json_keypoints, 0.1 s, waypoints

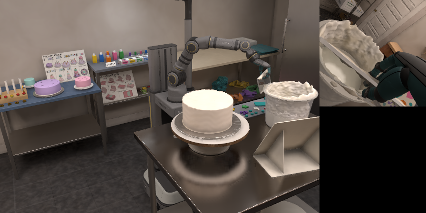R 516 342 277, 18 4 -98, 91 39 18, 0, tips 9 26 105, 18 37 100, 3 40 101. Base. Camera 1791 -907 895, -83 37 -42, 42 90 -4
{"arm": {"points": [494.6, 336.9, 394.8, 506.4, 337.9, 275.0, 524.8, 345.7, 278.6], "thumb": [8.6, 25.5, 105.1], "index": [17.9, 36.7, 99.5], "middle": [2.8, 40.3, 101.0]}, "base": [0.0, 0.0, 0.000]}

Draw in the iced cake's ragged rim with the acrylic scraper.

{"arm": {"points": [471.5, 376.1, 395.4, 482.8, 377.8, 275.5, 500.9, 385.6, 279.0], "thumb": [10.9, 41.2, 100.7], "index": [16.2, 30.2, 95.5], "middle": [3.8, 35.5, 98.1]}, "base": [0.2, 0.8, 0.000]}
